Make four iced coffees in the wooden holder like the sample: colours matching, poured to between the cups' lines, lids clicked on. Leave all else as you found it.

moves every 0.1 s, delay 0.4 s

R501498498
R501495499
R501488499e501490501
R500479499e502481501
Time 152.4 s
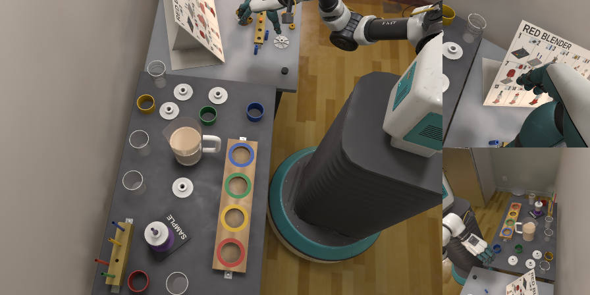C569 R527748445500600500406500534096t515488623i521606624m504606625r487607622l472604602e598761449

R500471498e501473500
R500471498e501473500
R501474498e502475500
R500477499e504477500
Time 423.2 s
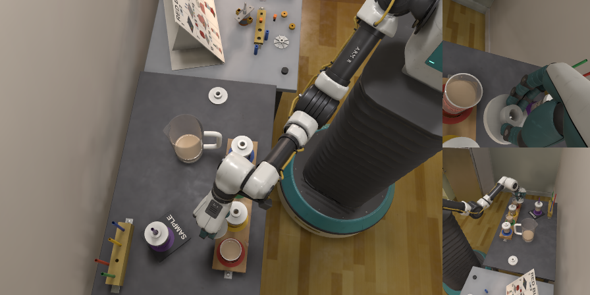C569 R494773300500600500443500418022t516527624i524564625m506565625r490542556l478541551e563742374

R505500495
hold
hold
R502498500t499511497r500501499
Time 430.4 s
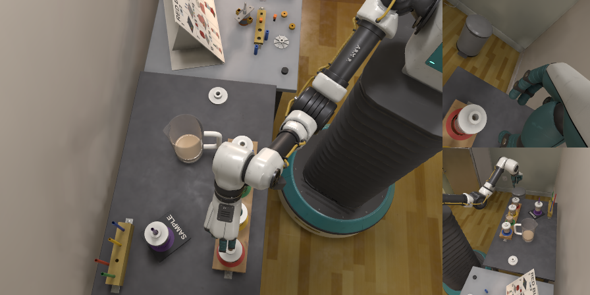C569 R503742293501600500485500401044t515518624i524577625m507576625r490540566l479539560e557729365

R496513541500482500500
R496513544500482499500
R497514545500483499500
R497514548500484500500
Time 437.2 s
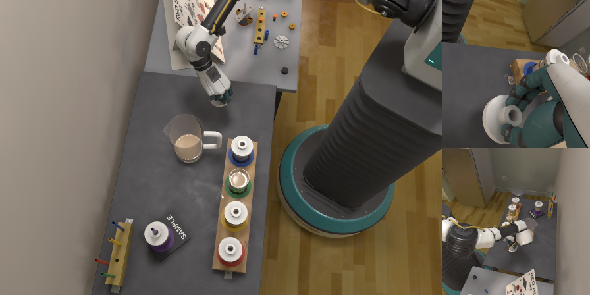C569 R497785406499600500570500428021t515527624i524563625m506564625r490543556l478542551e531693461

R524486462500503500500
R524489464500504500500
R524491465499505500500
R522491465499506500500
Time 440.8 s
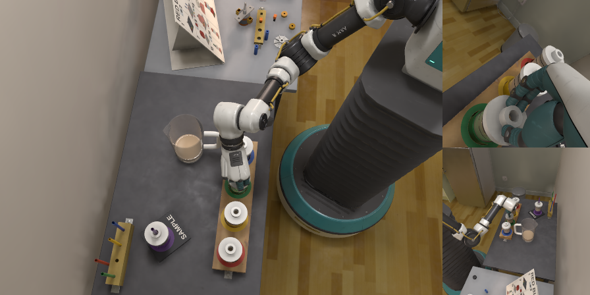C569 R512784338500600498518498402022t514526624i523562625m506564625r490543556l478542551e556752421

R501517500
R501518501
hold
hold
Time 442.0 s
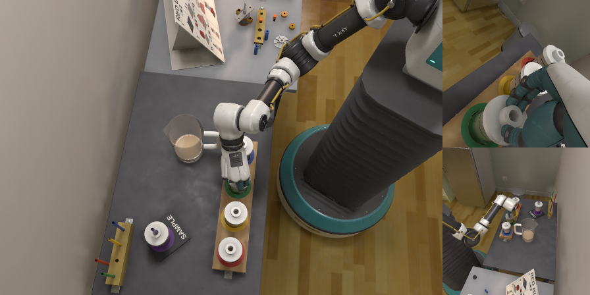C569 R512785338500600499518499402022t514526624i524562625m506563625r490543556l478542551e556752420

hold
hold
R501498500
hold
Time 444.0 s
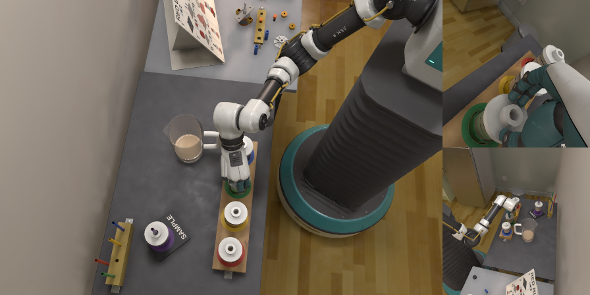C569 R512785338500600498518498402038t515521624i524574625m506574625r490541560l478540554e556752421

hold
hold
R501494500l501499501
R501490500t500501500
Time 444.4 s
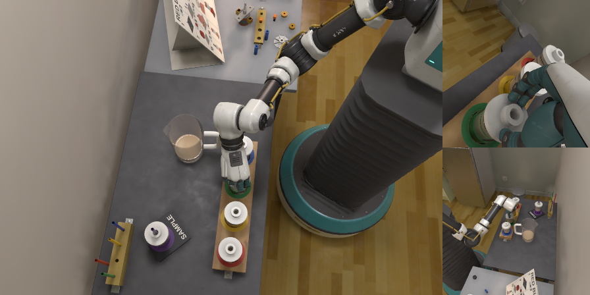C569 R512785338500600498518498402037t515521624i524572625m506573625r490540565l478540558e556752421

R501482499
R501478499
R501479500
R501485500
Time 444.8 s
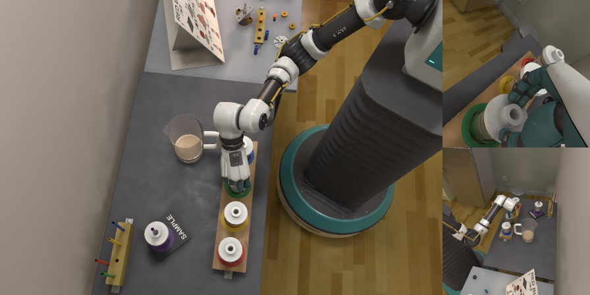C569 R512784338500600498518498402037t516521624i524572625m506573625r490540566l479539560e556752421

R502491500
hold
hold
hold
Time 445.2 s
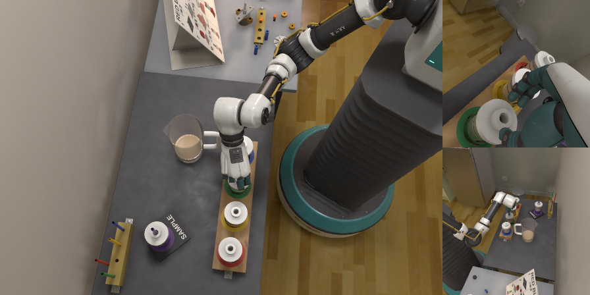C569 R512777338500600498518498402036t515521624i524572625m506573625r490540566l479539560e553750422

hold
hold
Rt499496501i499505501m500496498
Rt499486502i497516502m499484488
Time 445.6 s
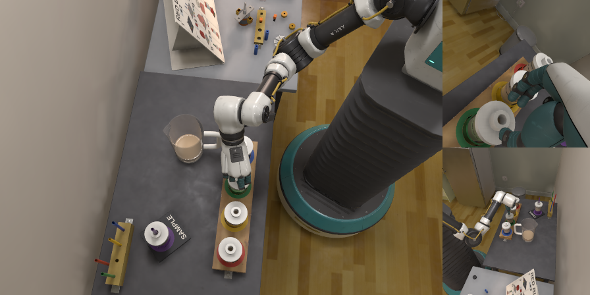C569 R512776338500600498518498402036t515521624i524572625m506573625r490540566l479539560e552750422

Rt500475501i495525501m499472467
Rt501474498i494524498m500476458
Rt501479497i494518496m501488464
hold
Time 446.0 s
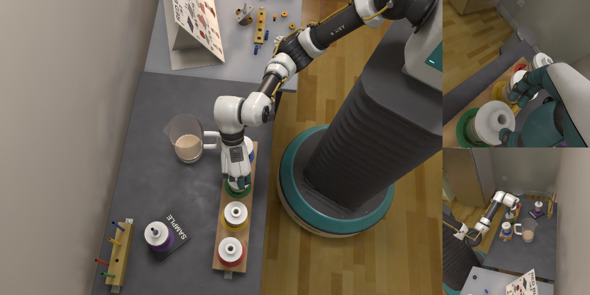C569 R512776338500600498518498402038t515519625i523575626m506570624r490540566l479539560e552750422

Rm500500492
hold
hold
hold
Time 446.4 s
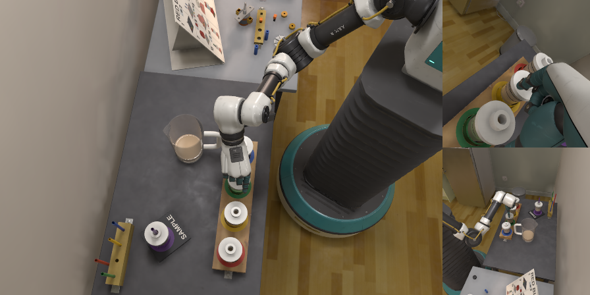C569 R512776338500600498518498402067t515491624i516601625m506544579r490540566l479539560e552750422

B503502496
B509506489
B516511481
B523516474
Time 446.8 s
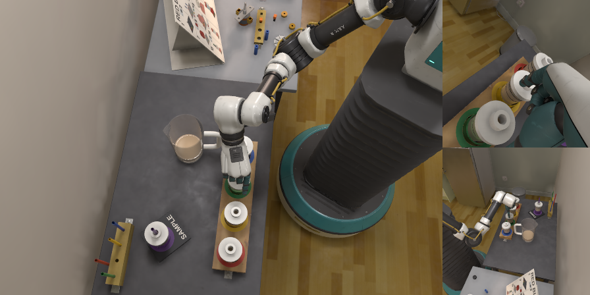C569 R512776338500600498518498402072t515488623i515606624m506544574r490540566l479539560e552750422

B529520468
B535523461
B541526455
R499500499 B544528451
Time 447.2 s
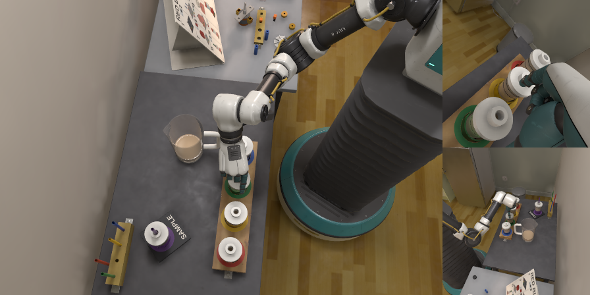C569 R510776338500600498514498401072t515488623i515606624m506544574r490540566l479539560e553750420

B548530446
B550532443
B552533442
B553533442
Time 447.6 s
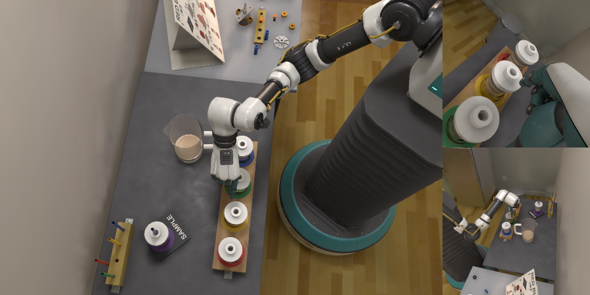C569 R504776335499600498503498400072t515488623i515606624m506544574r490540566l479539560e556750412

B552532443
B550531445
B547530446
B544528450
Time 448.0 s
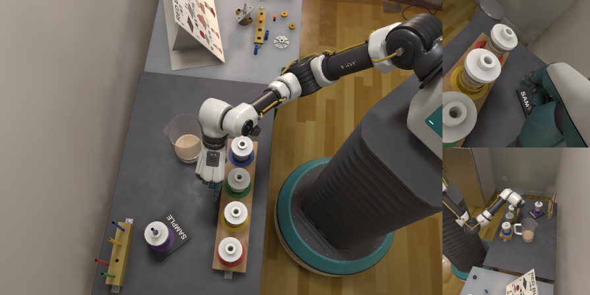C569 R494776333499600498486498401072t515488623i515606624m506544574r490540566l479539560e559750401

B540525455
B535522462
B529519467
B522515474
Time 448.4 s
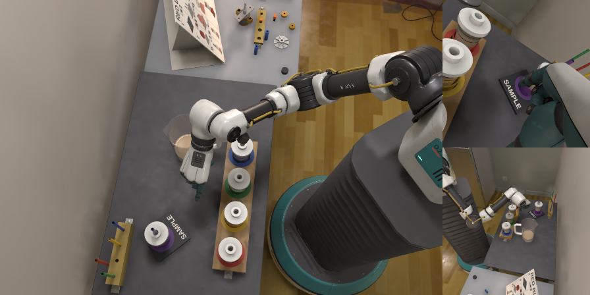C569 R484776333499600498470498405072t515488623i515606624m506544574r490540566l479539560e559750390

B516511481
B509507490
hold
hold
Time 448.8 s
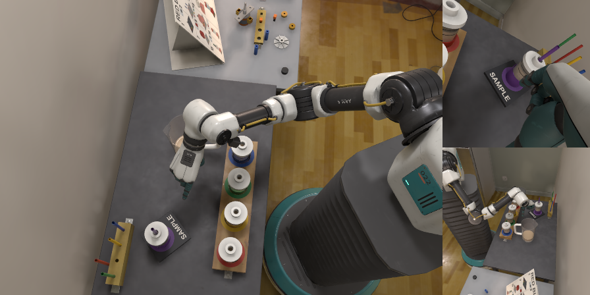C569 R477776334499600499460498409072t515488623i515606624m506544574r490540566l479539560e559750382

hold
hold
hold
R496498496500503499500t500506501i500497501
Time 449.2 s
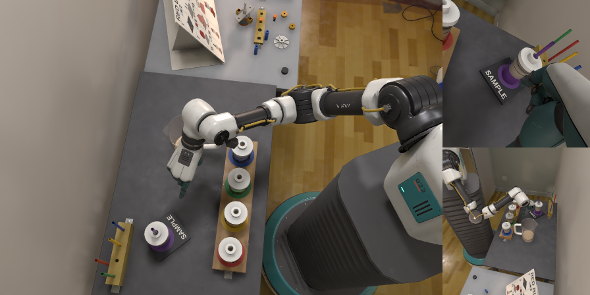C569 R476776334499600499457498410072t515488623i515606624m506544574r490540566l479539560e558750379

R492498495499506498500t500517502i500489502
R485497492498511496500i500489501
R480496490497515495500t500513500i500486500
R475495488496518494500t499510500i499489500
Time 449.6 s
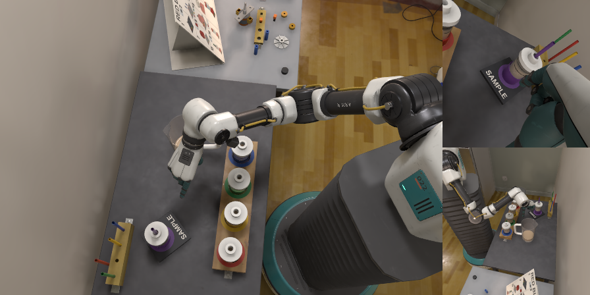C569 R476776335499600498457498410072t515488623i515606624m506544574r490540566l479539560e558750379

R473495488496519495500t499511499i499487500
R473496488496519495500t500513500i500487500
R474495488496519495500t500511500i500488500
R475495489495519495500t500510500i500488500
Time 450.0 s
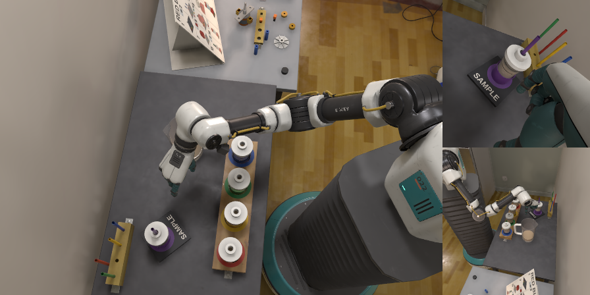C569 R470775331504600495443498418047t516505625i515591625m506544574r490540566l479539560e555750373

R476495489495519496500t500508500i500493500
R478496490494519497500t500502500i500495500
R479496490494519497500t500503500i500496500
R480496491494518497500t500501499
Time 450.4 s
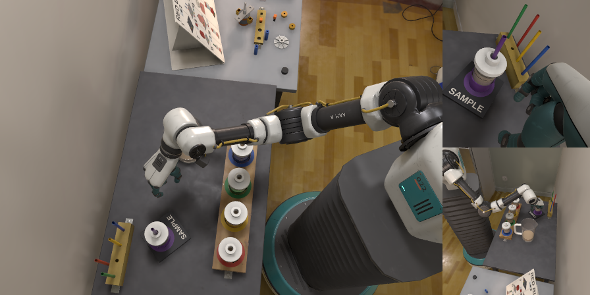C569 R459774327510599487424499435026t515519625i515576625m506543574r490540566l479539560e548749363

R481496491494518498500t501507499i501493499m500500498r500500498l500501498
R481496491494519498500t500502500i500497500m501500500r500500499l500500499
R481496491493519498500t500505499i500494498m500500499r500500499l500500499
R480496490493519499500t499498500i499502500m500500501r500500501l500500501
